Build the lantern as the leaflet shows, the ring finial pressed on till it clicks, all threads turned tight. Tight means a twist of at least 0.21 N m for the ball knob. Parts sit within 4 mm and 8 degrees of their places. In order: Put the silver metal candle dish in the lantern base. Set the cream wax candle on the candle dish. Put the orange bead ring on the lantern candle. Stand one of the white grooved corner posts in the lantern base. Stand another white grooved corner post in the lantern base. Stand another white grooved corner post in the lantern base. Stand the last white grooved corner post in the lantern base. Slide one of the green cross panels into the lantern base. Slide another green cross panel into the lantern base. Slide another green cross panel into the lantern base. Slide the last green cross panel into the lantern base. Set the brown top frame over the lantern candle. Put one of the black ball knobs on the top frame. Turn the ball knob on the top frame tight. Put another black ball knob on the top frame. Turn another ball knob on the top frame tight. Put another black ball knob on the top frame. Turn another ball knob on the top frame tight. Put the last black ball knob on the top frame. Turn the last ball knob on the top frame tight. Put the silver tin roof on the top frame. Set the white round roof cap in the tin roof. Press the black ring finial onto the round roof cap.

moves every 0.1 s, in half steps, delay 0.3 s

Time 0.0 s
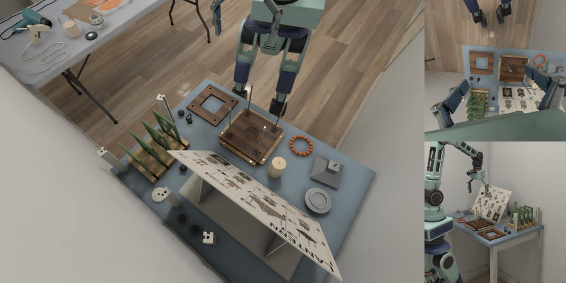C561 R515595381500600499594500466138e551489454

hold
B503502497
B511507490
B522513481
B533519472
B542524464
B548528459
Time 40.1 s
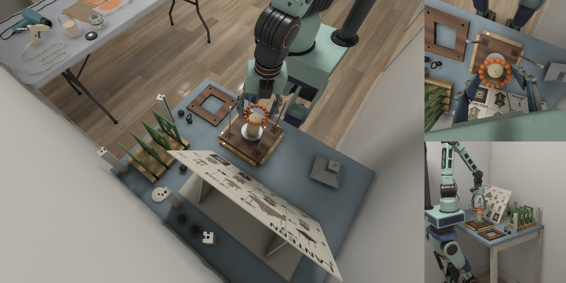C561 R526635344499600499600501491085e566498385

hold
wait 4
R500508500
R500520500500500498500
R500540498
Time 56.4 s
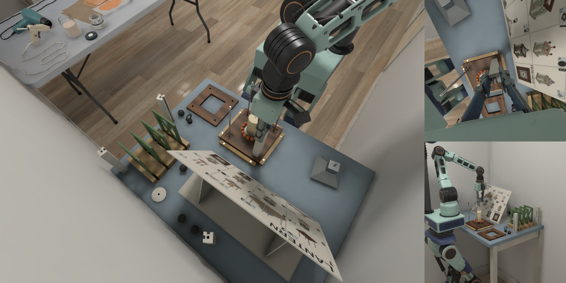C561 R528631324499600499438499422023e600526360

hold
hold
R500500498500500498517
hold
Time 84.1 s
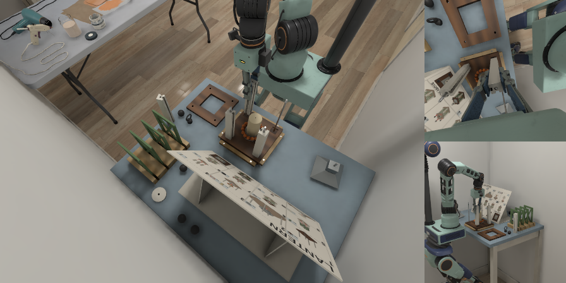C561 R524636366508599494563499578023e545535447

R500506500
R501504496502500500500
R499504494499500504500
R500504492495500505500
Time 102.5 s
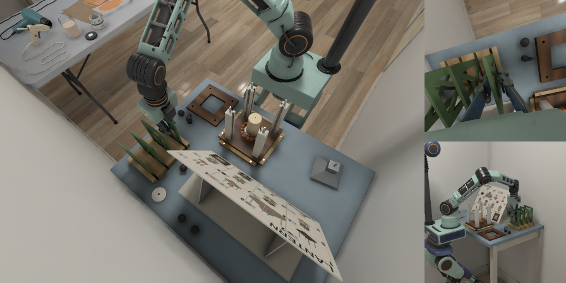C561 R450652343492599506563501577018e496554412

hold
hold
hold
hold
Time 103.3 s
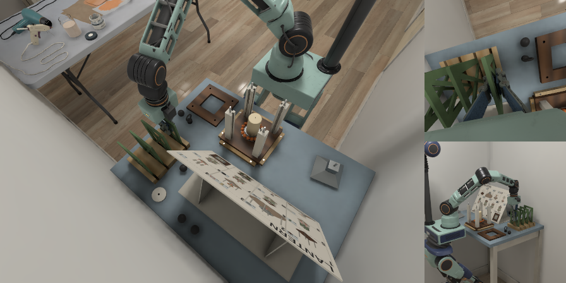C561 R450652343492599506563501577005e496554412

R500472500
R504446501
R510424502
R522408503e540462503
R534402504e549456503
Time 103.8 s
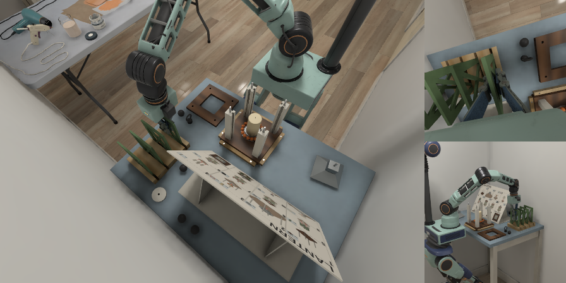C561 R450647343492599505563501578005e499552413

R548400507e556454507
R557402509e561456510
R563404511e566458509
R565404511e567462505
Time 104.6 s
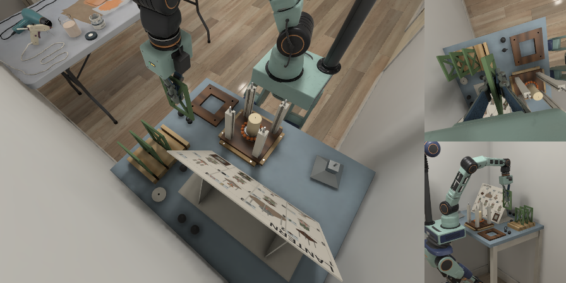C561 R470606346491599505563502578005e526533417

R589472515e549488528
R591488515e511502550
R594498518501500496500e497512559
R605502518e493514558
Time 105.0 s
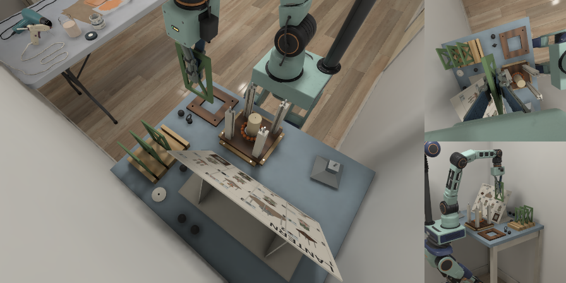C561 R487592348490599505563502578005e541528421

R610506520e494514554
R612510520e495514546
R607518519e496514536
R595528516500500498500
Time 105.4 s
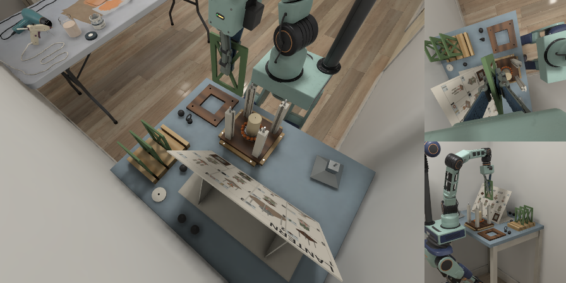C561 R509592352491599505563502578005e541530434

R573540511
R548550507
R524548503
R508538502
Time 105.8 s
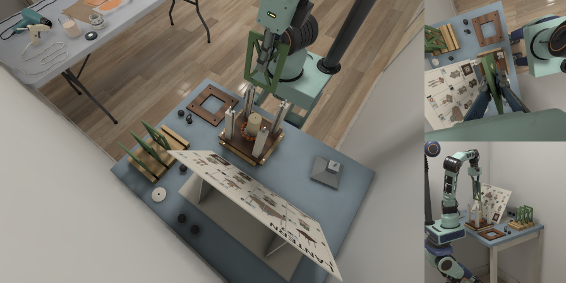C561 R531597355491599505563501578005e540533440

R502522500
R500510500
hold
hold
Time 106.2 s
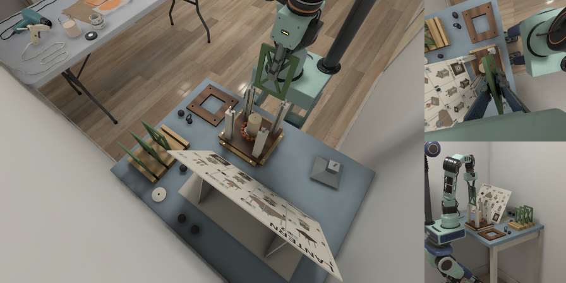C561 R536606356492600506563500578005e541533440

hold
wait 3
R499506496511500496500
R498510491520500492500
R498510491516500493500
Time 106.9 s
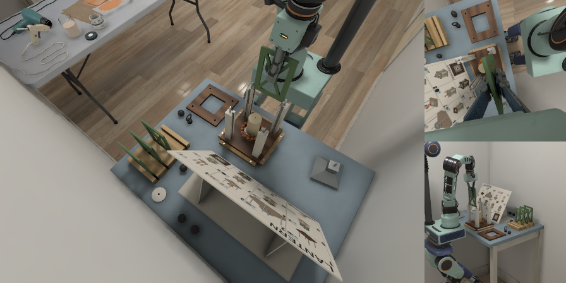C561 R536606356492600505563501578005e541533440

R499508498
R496504499
R495504495
R501504494501502502500
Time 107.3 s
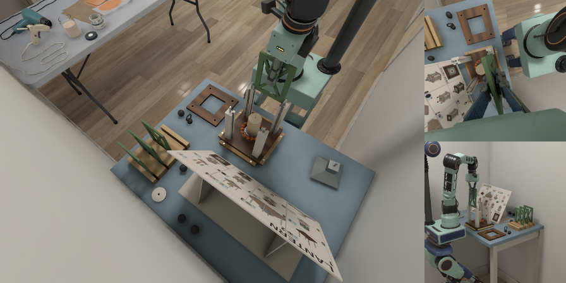C561 R535608355497599515563490577005e544529431

R506504499500506502500
R506506501e492504508
R502508500496500499500
R499508498499494498500
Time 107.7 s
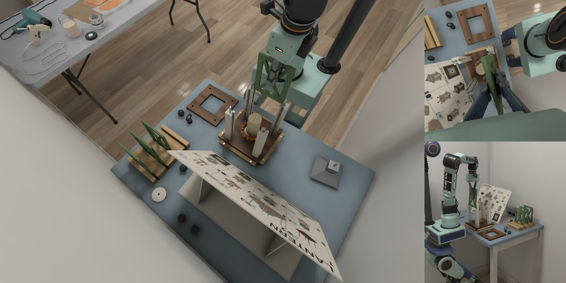C561 R535608354497599515564490576005e544529431

R497508495498492500500
R500508498497496503500
R501508502493500504500
R504510509488502507500
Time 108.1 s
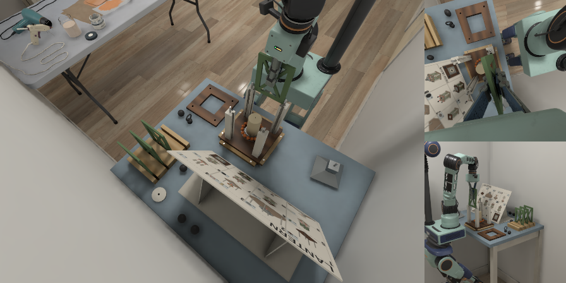C561 R535609354498599514562490578005e542530432

R504510511488504509500
R504508507492502506500
R502508500497502503500
hold
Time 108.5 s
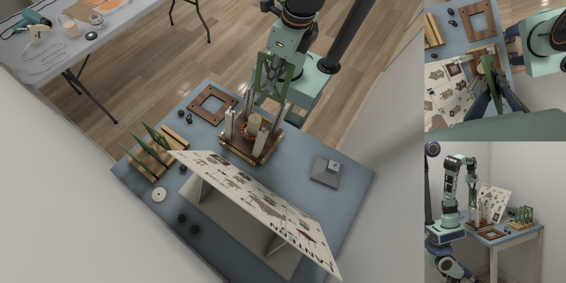C561 R536609356494600506563499578005e540533439

hold
R502502499
R502498499
R500492498
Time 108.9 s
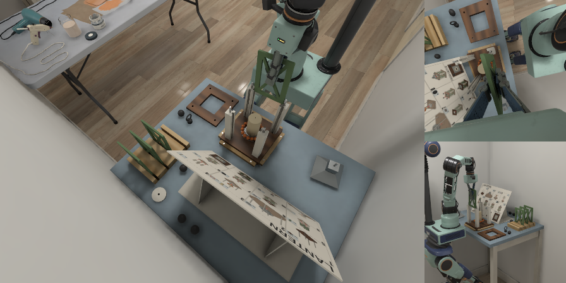C561 R536609356493600505563500578005e540533440

R500486500500498502500
R500486500
R500490500
hold
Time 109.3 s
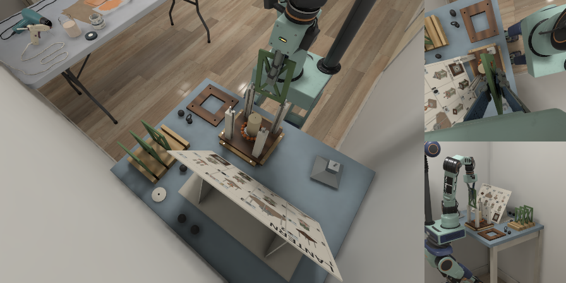C561 R536608356492600505563501578005e540533441

R500498500
hold
hold
hold
hold
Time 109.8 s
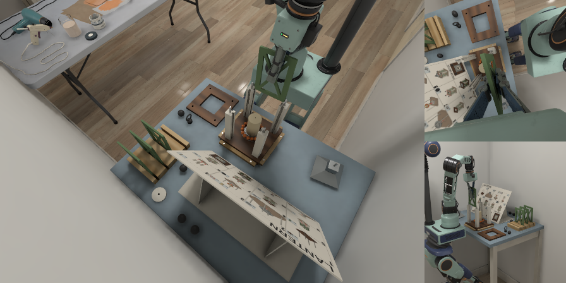C561 R536606356492600505562501578005e540533441

hold
R495506497510500494500
R491512496519500490500
R495512495516502493500
R499508498
R499504498
R495504495498498500500
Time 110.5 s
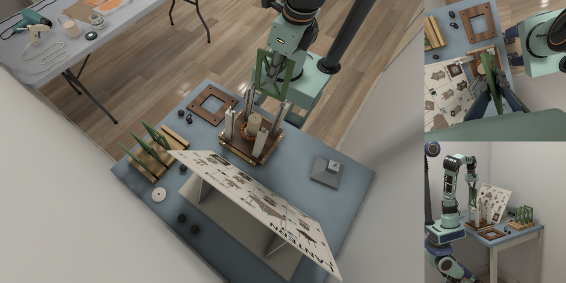C561 R535608356496599512562493578005e542531435

R496504499498496500500
R499504506498496500500
R501506506500496500500
R500508502501498502500
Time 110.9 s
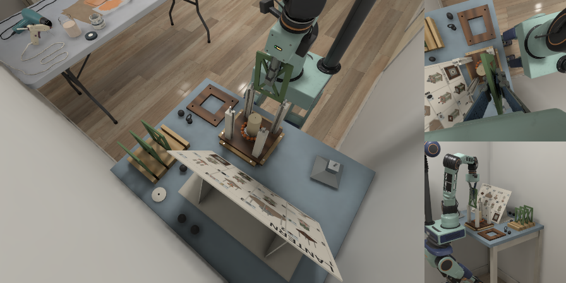C561 R534608355496599515562491578005e543529432

R498508500501504502500
R497506497500510502500
R498506500498506501500
R503508503495500505500
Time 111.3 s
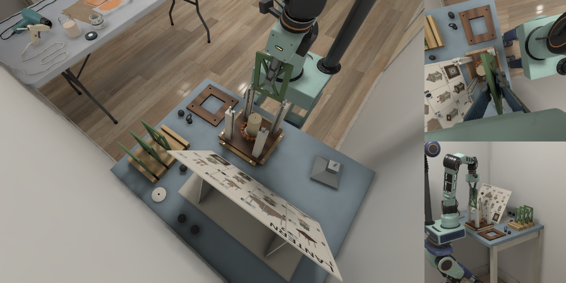C561 R534609355494599515561491579005e544529431

R507508506489498510500
R508508508487496511500
R504508507
hold
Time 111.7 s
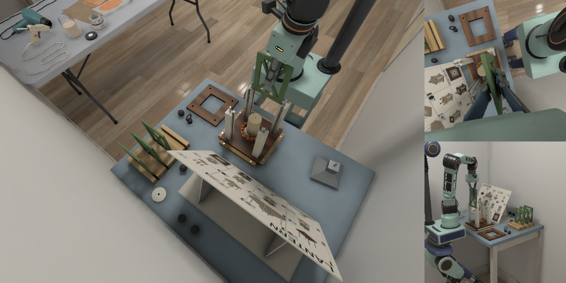C561 R535609355491599514564495577005e543530434

hold
R498504501498500500500e490504506
R500500502
R498492501
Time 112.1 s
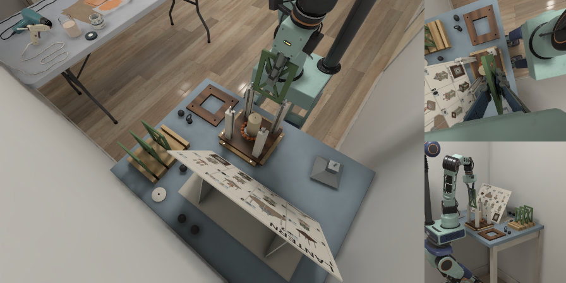C561 R536609356487599509563501578005e542531437

R500486502
R500486500
R500490500
hold
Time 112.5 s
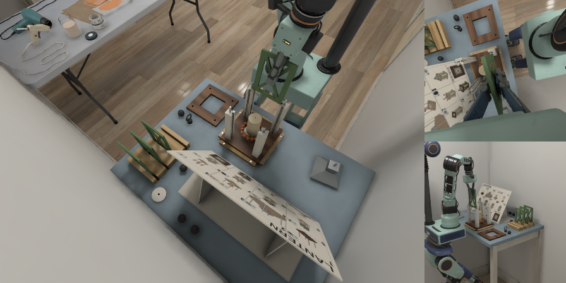C561 R536608356487599508563501578005e541532438

hold
hold
R500500500498500500500
hold
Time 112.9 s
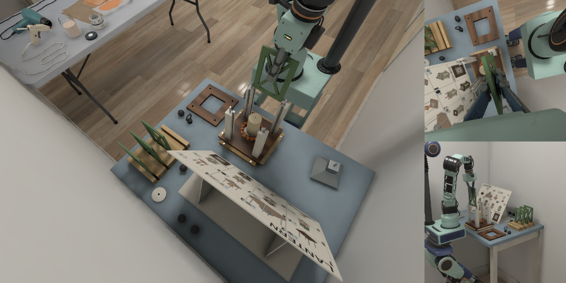C561 R536606356487599508563501578005e541532438

R500500500
hold
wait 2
R499504496510500492500
R496510491516500485500
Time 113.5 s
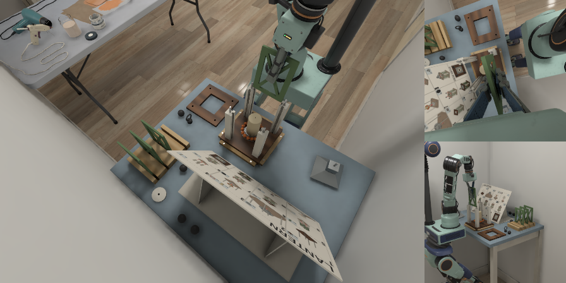C561 R536606356488599508563502578005e541532439

R496512491513500489500
R499508498
R498504500
R495502495
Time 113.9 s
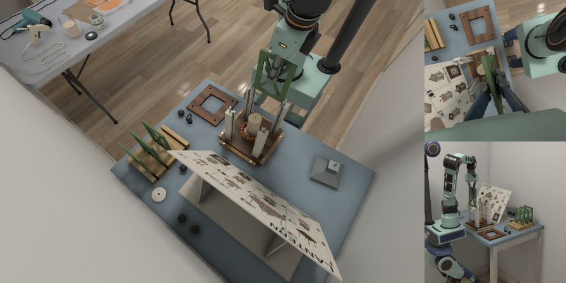C561 R535608354495599516563491577005e544529431

R501502496500502502500
R508502500500504502500
R506502501499504498500
R500504502497502495500
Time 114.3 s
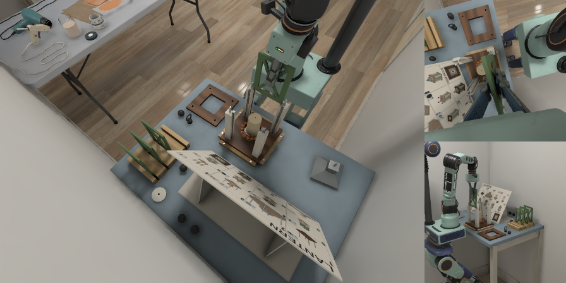C561 R535609354495599516563491577005e544529430

R499504498497496495500
R499502496499490498500
R499502498496494501500
R501504502491498502500
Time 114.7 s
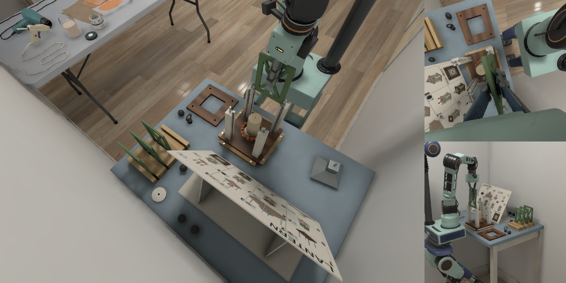C561 R535609354496599515563491577005e544529431

R504502509488502506500
R504504511486504507500
R502502509
hold
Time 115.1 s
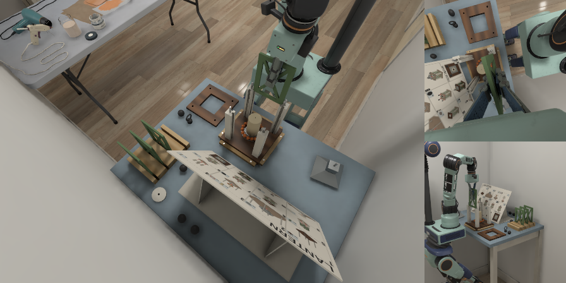C561 R536610355493599510562497579005e542531436

hold
R500514500e492500498
R500532500
R498554500
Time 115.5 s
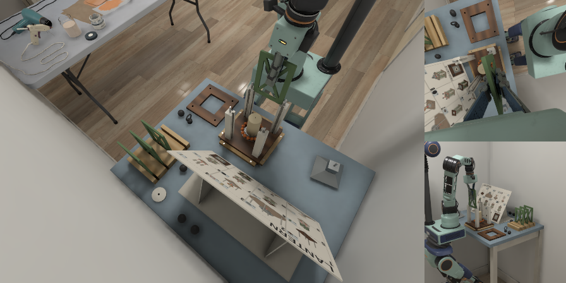C561 R536610356492599506563500578005e541532440

R500572500
R500580500
R500582500
R500580500e507490471
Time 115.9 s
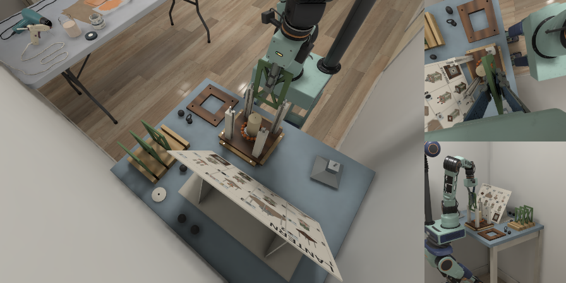C561 R536621356492599507563500578005e541531437

R500580500
R500568500
R500550500
R500530500
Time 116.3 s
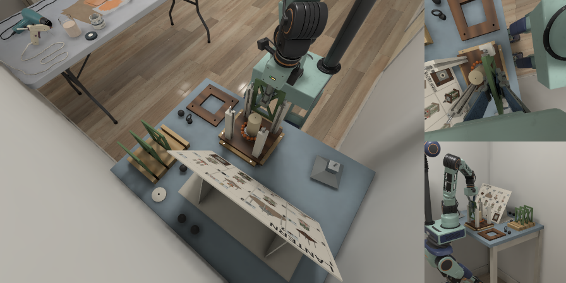C561 R536639356492599507563500578005e544529429

R500514500498500500500
R500504500
hold
hold
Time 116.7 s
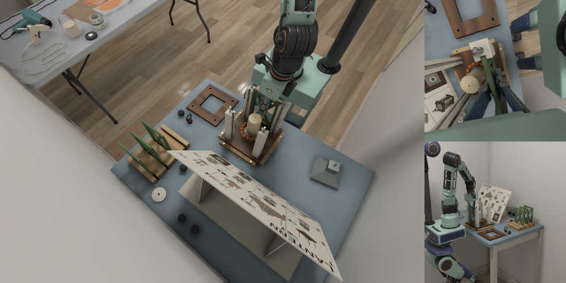C561 R536647356492599506563501578005e547527424

R500500500500500500512
hold
hold
hold
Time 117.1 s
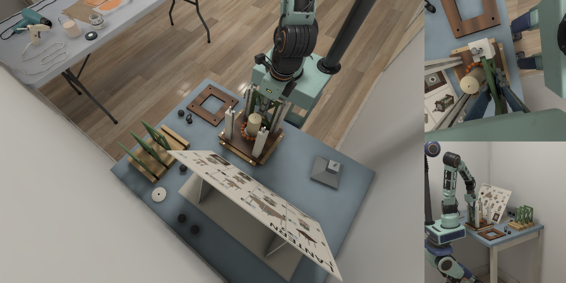C561 R536647356492599506563501578008e547527424

hold
hold
R500488500
R500470500
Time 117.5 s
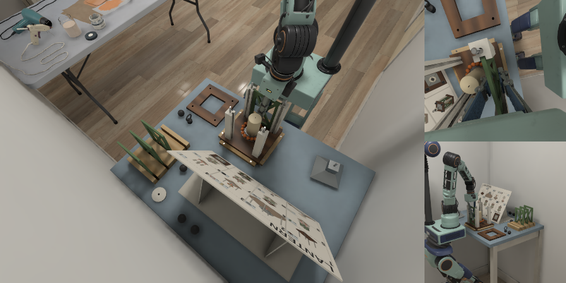C561 R536647356492599506563501578018e547527424

R500444500
R500422500
R498402500e474520549
R494394501e478518540
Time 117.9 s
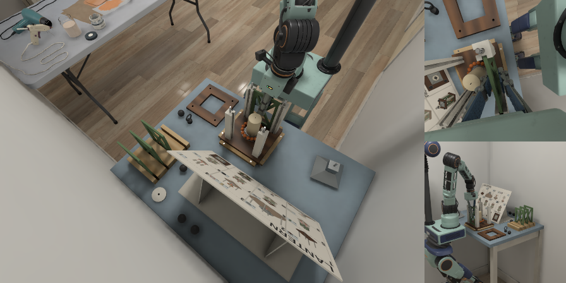C561 R536643356492599505563501578018e546528427

R479396495e488510524
R461410491e497502505
R434432483500500498500e501496488
R413452478e502490472
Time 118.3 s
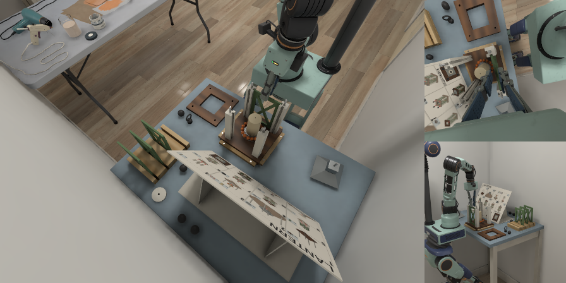C561 R534618356492600505563502578018e540532439

R397472474500500498500e504486458
R391486473499500498500
R389498472499500498500
R392504471499500498500
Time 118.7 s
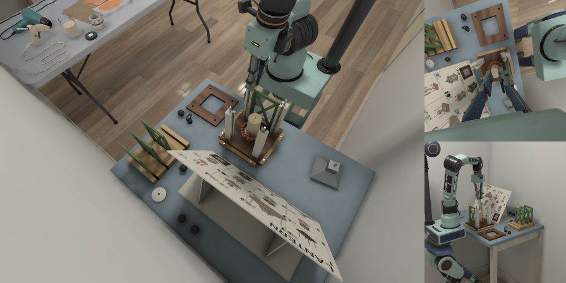C561 R519607352493600504563501578018e540532436

R407508474498500500500
R423506480497500503500e486498456
R430506482495500503500e433518495
R423510480e400534507
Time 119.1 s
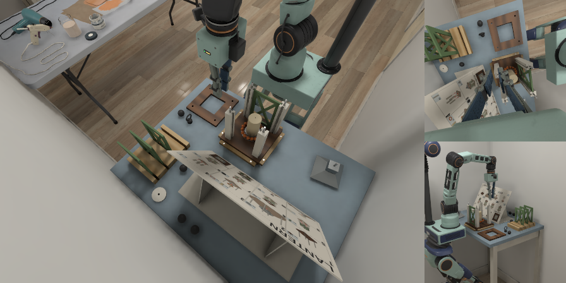C561 R494607346497600504563499578018e543527417

R403516475498500500500
R392520471498500500500
R386522471496500499500
R391524473496500499500
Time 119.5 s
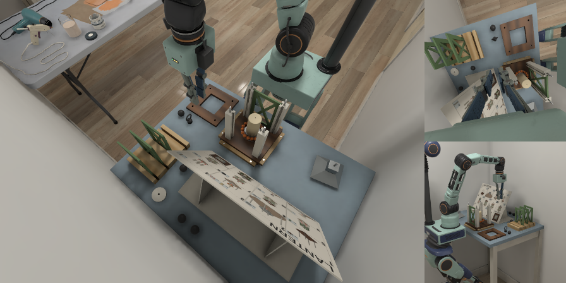C561 R476609342497600502563500578018e523534415

R399528474
R413532478498500500500
R436538485
R459538490
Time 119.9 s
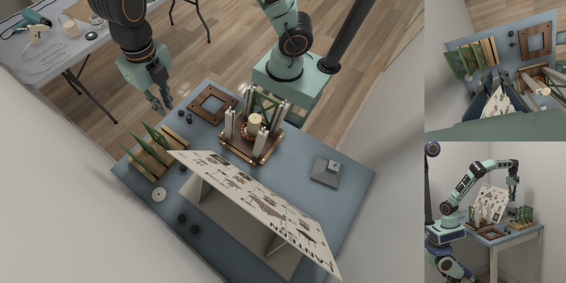C561 R452615336500600501563500578018e503548408

R483530494497500503500e495506497
R497518497
hold
R500500500
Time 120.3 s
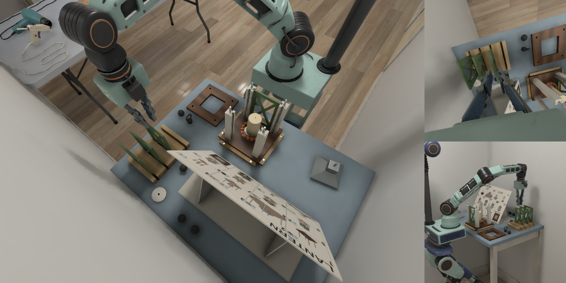C561 R442623334500600500563500577018e496555404

hold
hold
hold
R500514500
R500530502
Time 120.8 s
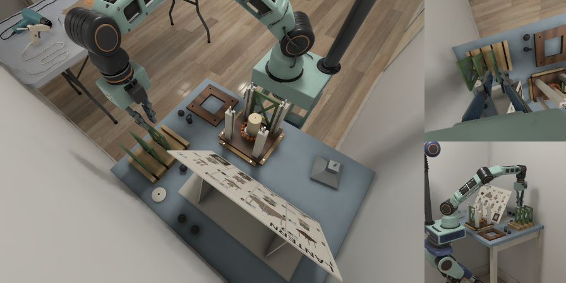C561 R443623334499600499563501577018e496554404

R500552502
R500568500
R500578498
R500576500
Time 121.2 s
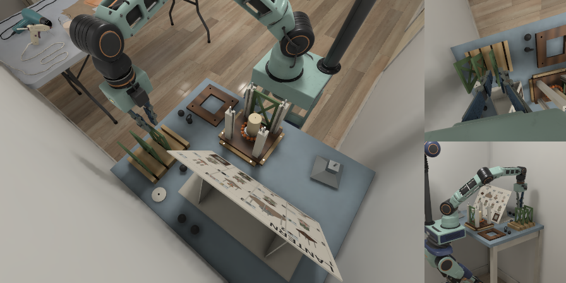C561 R443630334499600499563501577018e495556405

R500568500
R500556500e490512498
R500538500500500500500
R500518500
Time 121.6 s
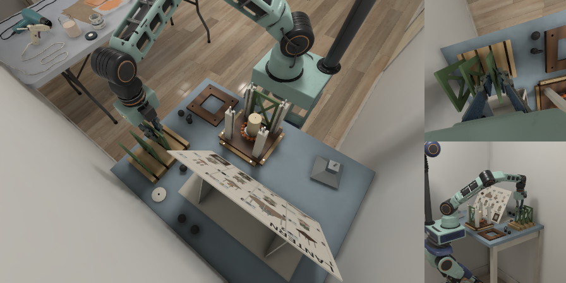C561 R442646334500600499563501577018e491561406

R500506500
hold
R500500500500500500482
hold
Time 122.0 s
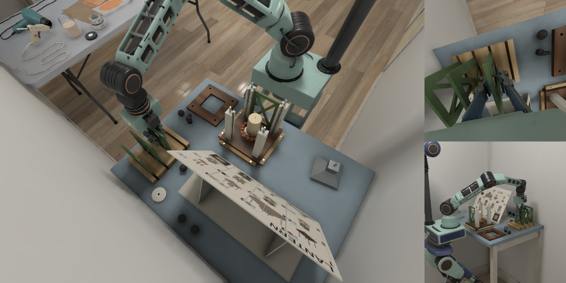C561 R442652334500600500563501577018e490562405

hold
hold
hold
hold
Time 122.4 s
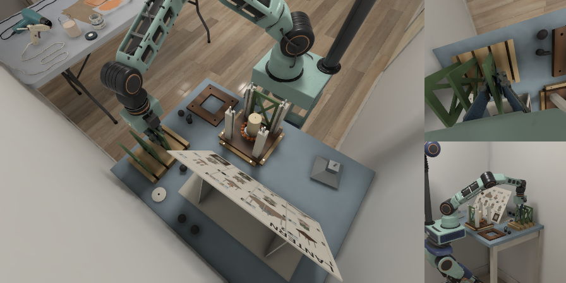C561 R442652334500600500563501577006e490562405

hold
hold
Re495506505
Re486520515
Re479530520
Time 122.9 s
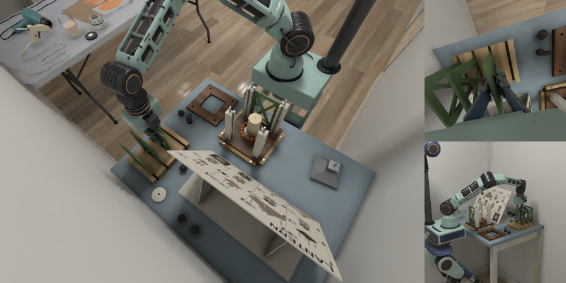C561 R442652334500600500563501577005e490562405

Re477536521
R498498500e477538519
R498486500e486526515
R500470500e496506507
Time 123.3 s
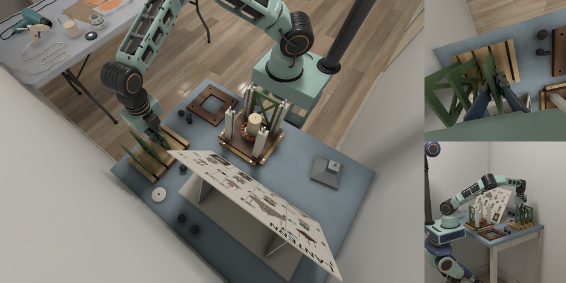C561 R442652334500600500563500577005e486568409

R502444500500502500500
R506422501500504500500
R521408507500512500500
R537402511500522500500
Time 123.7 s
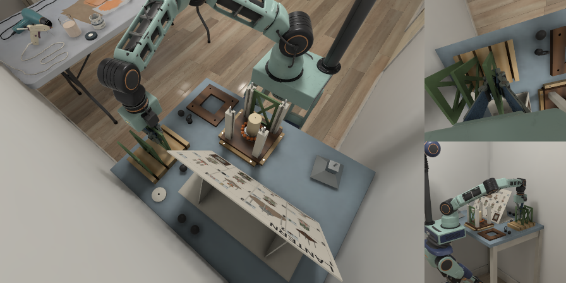C561 R442647334500600499564501577005e485569411

R558406517502536500500
R575412522500546500500
R583418523500552498500
R586420526500554498500
